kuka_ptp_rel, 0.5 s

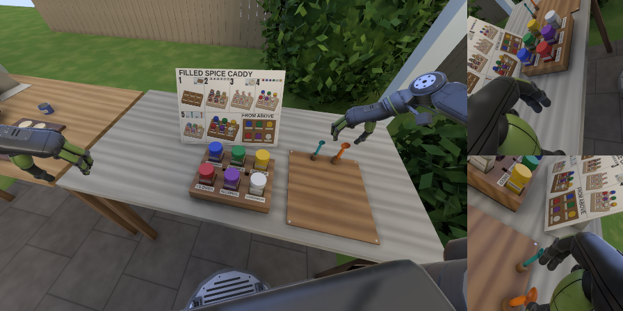R joints 93 78 -100 72 129 -71 -73, 453 -478 135, -1 1 -100, 52 85 1, 52, tips 15 13 124, 24 80 125, 7 80 125, -10 40 66, -21 39 59. L joints 75 76 -64 98 120 -83 -57, 412 332 212, -1 0 -100, -17 99 0, 61, tips 15 -9 125, 24 -85 126, 6 -85 126, -10 -40 66, -21 -39 60. Torso joints 450. Base. Head -11 50. Camera 98 -15 566, 63 -12 -77, -19 -98 0

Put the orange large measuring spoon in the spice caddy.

R: PTP_REL {A1 -0.71, A2 -0.60, A3 0.39, A4 -3.12, A5 0.78, A6 -1.34, A7 -2.25}
R: GRIP(51.7)
L: GRIP(61.1)
